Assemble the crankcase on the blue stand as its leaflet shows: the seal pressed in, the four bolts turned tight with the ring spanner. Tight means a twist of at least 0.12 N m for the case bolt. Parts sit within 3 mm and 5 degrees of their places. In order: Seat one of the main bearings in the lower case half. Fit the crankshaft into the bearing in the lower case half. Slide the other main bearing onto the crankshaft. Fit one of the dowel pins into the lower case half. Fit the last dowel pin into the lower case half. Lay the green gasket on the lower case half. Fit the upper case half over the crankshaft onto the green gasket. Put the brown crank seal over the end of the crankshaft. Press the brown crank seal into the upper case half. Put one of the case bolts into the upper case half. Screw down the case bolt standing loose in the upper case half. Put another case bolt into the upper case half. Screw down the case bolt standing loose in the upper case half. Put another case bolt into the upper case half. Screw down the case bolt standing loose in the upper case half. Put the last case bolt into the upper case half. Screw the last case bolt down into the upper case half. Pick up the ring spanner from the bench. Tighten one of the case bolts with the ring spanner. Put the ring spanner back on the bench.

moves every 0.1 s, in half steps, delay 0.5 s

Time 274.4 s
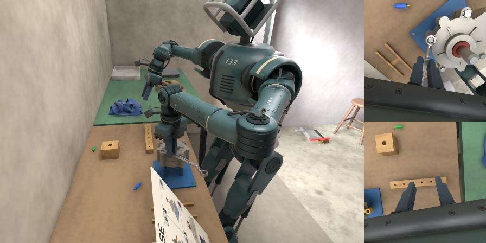C527 R457601513461591489472500596040e484556594 L494617418501600500566499575011e543564361

hold
hold
L496500499500512500500
L493500497500522500500
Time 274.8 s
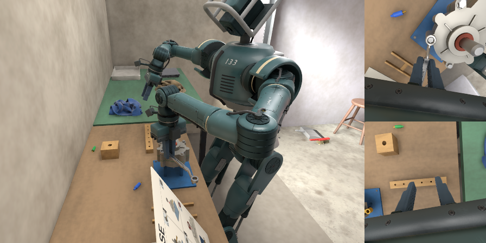C527 R457601513461591489472500596040e484556594 L492617416501600499581500558011e543564361

L491500496500528500500
L491500496502526501500
L494500498502518501500
hold
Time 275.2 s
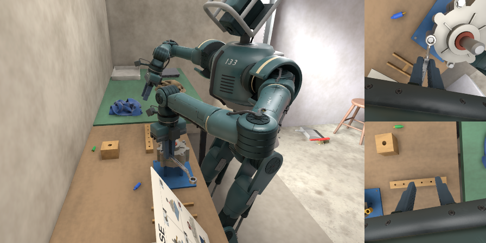C527 R457601513461591489472500596040e484556594 L492617416500600499583500556011e543563361

hold
L501500503500494500500
L503500503502490501500
L503494503502490501500
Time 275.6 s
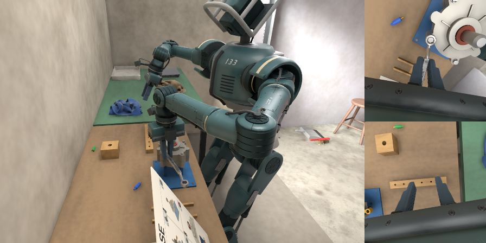C527 R457601513461591489472500596040e484556594 L491617415500600499591500541011e542563361

L504488501
L502480501504498501500
L502472501509500504500e517484490
L502446501514498508500
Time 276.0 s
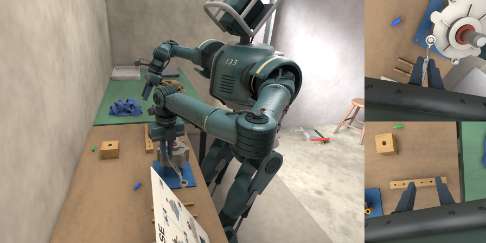C527 R457601513461591489472500596040e484556594 L491617415500600499591500542011e542563361

L508422507516496509500
L522434520510484506500
L536462534504470501500
L544486541501464498500
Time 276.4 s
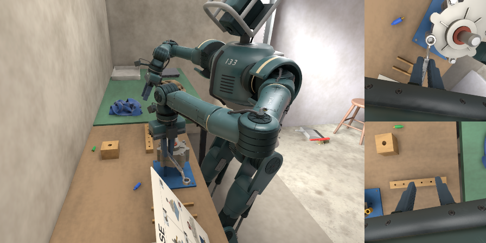C527 R457601513461591489472500596040e484556594 L491614416499600502589500545011e543563361

L545496544499462497500
L547500545498462499500
L549500545500462500500
L547504545500464500500
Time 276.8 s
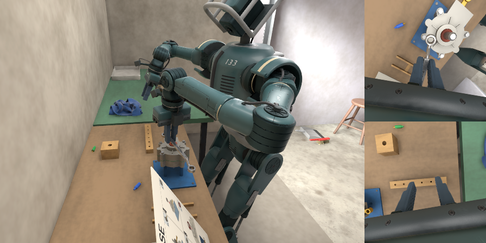C527 R457601513461591489472500596040e484556594 L494601419493599510585500553011e548558358

L544512541501464498500
L534538529501474498500
L523560518500486500500
L512564507500494500500e500532500
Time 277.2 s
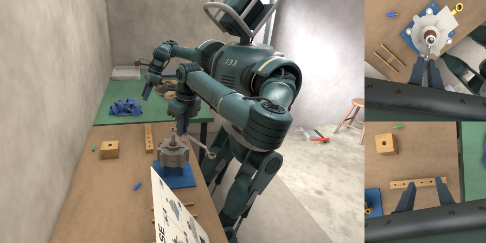C527 R457601513461591489472500596040e484556594 L504600428491599508567500574011e547556359

L506554500e505524498
L503532499
hold
hold
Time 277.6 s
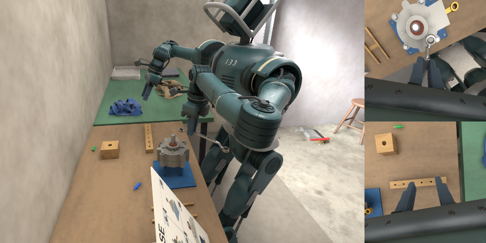C527 R457601513461591489472500596040e484556594 L512606435490599506550500587011e542557361

hold
L502500505
L506502513
L508506516
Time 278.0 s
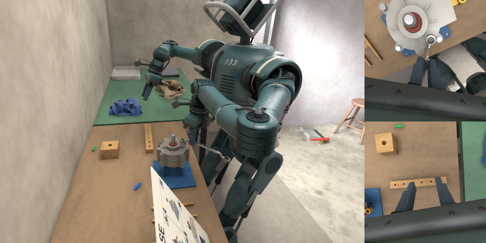C527 R457601513461592489472500596040e484556594 L513615436490599506549500587011e543563361

L508508516
L506508511
L503506508
L501504503
L500504500
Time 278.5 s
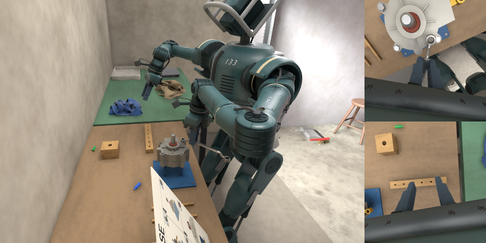C527 R457601513461591489472500596040e484556594 L514615437490599506549500587011e542563362

hold
hold
L497502501
L497500503
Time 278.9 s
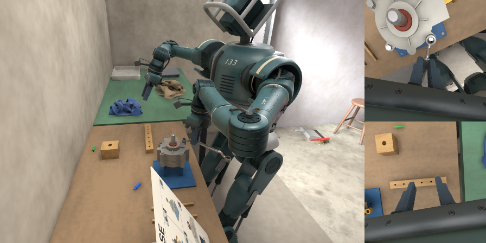C527 R457601513461591489472500596040e484556594 L515617439490599506549500587011e539564363

L496500505
L499500504
L497500503
L496500500
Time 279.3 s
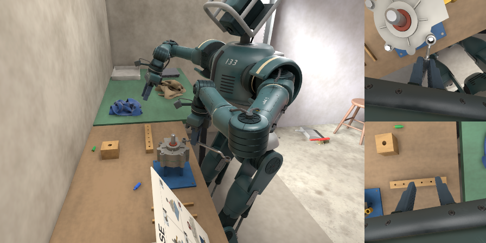C527 R457601513461591489472500596040e484556594 L515617440489599506549500587011e539564363

L494500498
hold
hold
L497500501
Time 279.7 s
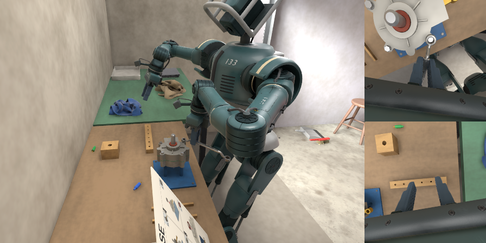C527 R457601513461591489472500596040e484556594 L515617440490599505548500588011e538564364

hold
hold
L497500501496500494500
L498498499493500486500
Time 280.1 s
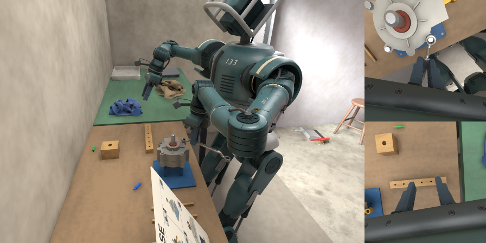C527 R457601513461591489472500596040e484556594 L515617440490599506549500587011e539564364

L498496499491504485500
L496494499494510489500
L494496493496520494500
L492498493499528497500
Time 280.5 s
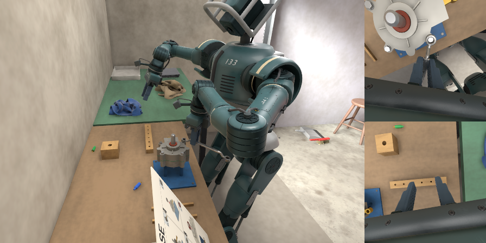C527 R457601513461591489472500596040e484556594 L515617440490599506549500587011e538564364

L491500490500532500500
L490500492500534500500
L490500492500534500500
L490500492499534502500
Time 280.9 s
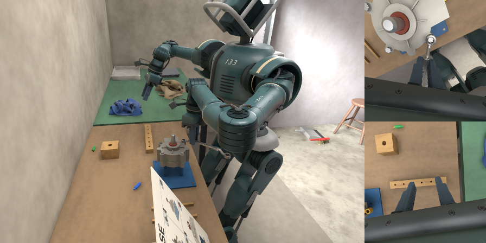C527 R457601513461591489472500596040e484556594 L514617439500600500553500585011e534563367

L490500494499534502500
L488500493500534500500
L487500495500534500500e501492498
L489500496500532500500e501492498
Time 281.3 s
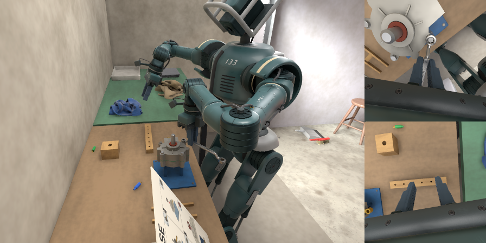C527 R457601513461591489472500596040e484556594 L513617437501600500572499570011e535563366

L493500497500520500500e501492498
Le500496500
hold
hold
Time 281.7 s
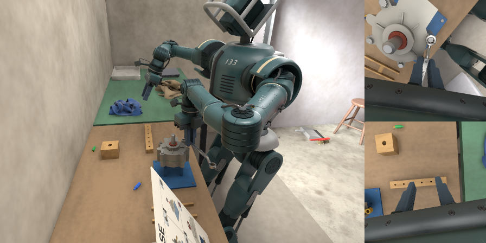C527 R457601513461591489472500596040e484556594 L511617436501600500587499549011e536563365

L494500500500514500500
L490500498500528500500
L488500497500534500500
L488500497499534502500
L487500499500534500500
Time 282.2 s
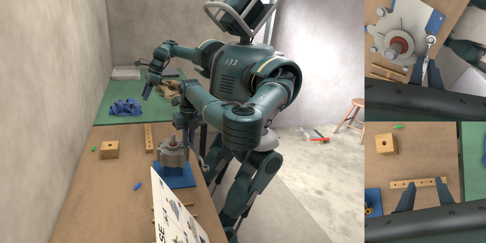C527 R457601513461591489472500596040e484556594 L509617435501600500592500538011e536561365

L487500499500534500500
L491500501500522500500
hold
hold
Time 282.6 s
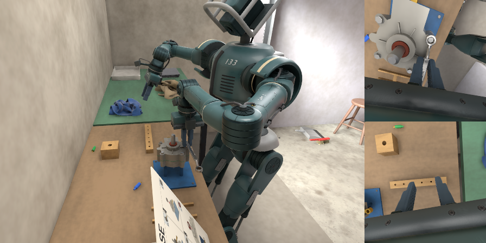C527 R457601513461591489472500596040e484556594 L508617435501600500597499523011e536561365

hold
L502498501502494501500
L504496501502488501500
L504490501502490501500
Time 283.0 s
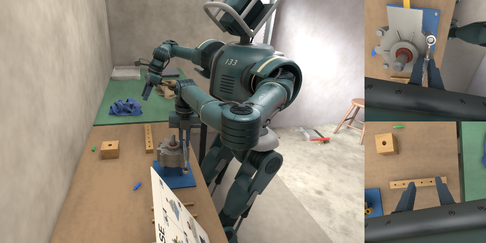C527 R457601513461591489472500596040e484556594 L506617434501600499600499502011e535561366

L502484501502492501500
L504484501506484500500
L508488501510468502500
L514494502509448504500
L520500504506430502500
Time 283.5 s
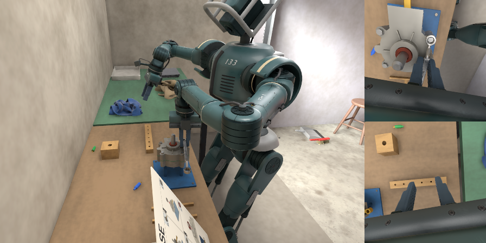C527 R457601513461591489472500596040e484556594 L506616434500600500600500506011e536561365

L522502505504422501500
L519502506503422503500
L519504506503422503500e506502496
L517506505503426503500
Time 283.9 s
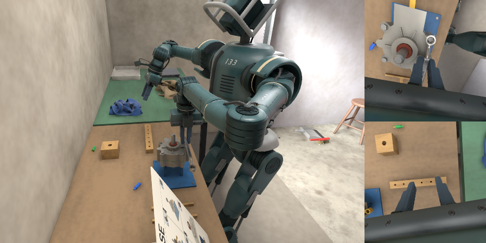C527 R457601513461591488472500596040e484556594 L507613435499600504598500519011e538561364

L513504505501442503500
L509502504502458501500
L506500502500478500500
L503500499500492500500
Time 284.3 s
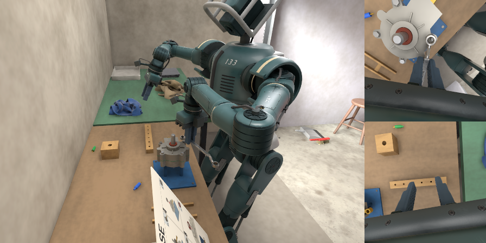C527 R457601513461591489472500596040e484556594 L511614435494600506575500566011e541562362

hold
hold
L501502507500508500500
L504506512500512500500
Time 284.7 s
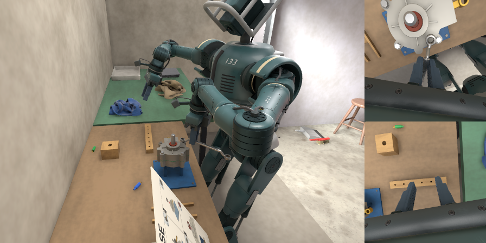C527 R457601513461591489472500596040e484556594 L514615437489599505540500592011e541563362

L507508516500510500500
L508508516
L506508513
L501506507
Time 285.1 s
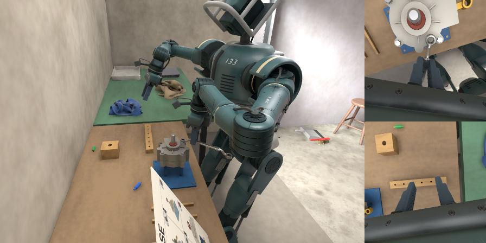C527 R457601513461591489472500596040e484556594 L514615436489599504537500593011e541563362

L501506503
hold
L500502500
hold
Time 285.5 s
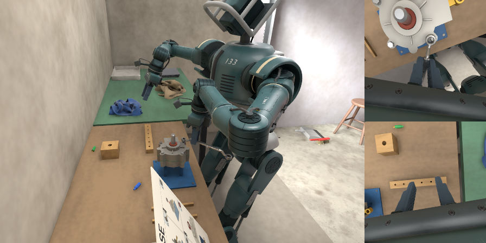C527 R457601513461591489472500596040e484556594 L515616439489599505542500591011e539564363

hold
L497502501
L496500500
L497500503
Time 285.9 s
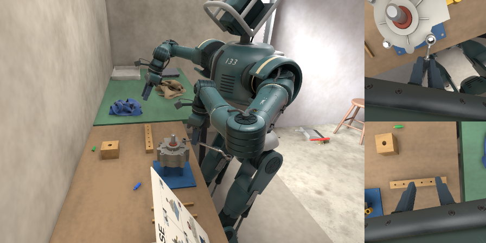C527 R457601513461591489472500596040e484556594 L516617440489599505542500591011e538565364

L498500506e493496501
L497500503e495494502
L496500500e501496498
Le504500495
L494500498
L496500499
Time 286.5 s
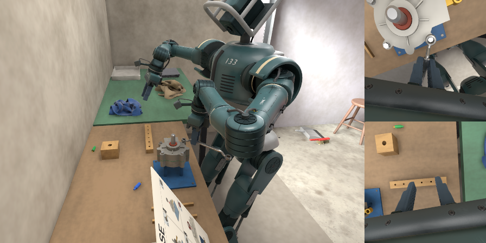C527 R457601513461591489472500596040e484556594 L515617440489599505542500591011e538565364

L497500501
hold
hold
L497500501499500493500
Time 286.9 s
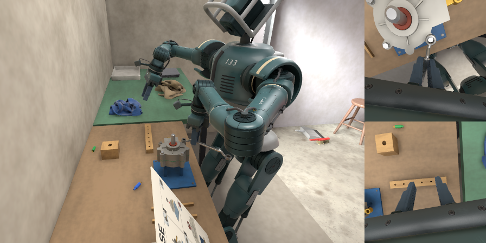C527 R457601513461591489472500596040e484556594 L515617440490599505542500591011e537565364

L497498501494500487500
L498496499493504486500
L496496499494510489500
L494498493497522492500
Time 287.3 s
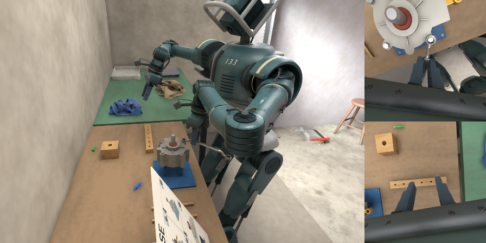C527 R457601513461591489472500596040e484556594 L515618440490599505542500591011e537565364

L493498491499528497500
L494500493500522500500
hold
hold
